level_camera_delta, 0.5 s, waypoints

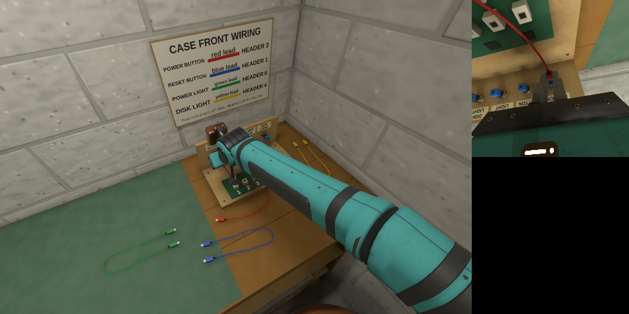R -81 562 539, -27 80 53, -89 0 -46, 11. Camera 658, -4 71 71, 100 5 0

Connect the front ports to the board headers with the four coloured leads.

R495500510499500499489
